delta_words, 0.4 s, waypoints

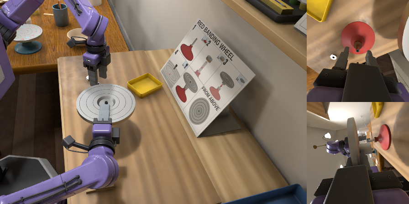R -98 564 574, -7 -1 100, -1 100 1, 16. L -151 600 777, 0 100 0, -39 0 -92, 50. Camera 1551, 6 67 74, 100 -8 0

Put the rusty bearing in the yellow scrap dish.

R left 1 up 2 tipaway 1 close 16 L left 2 down 55 tipaway 0
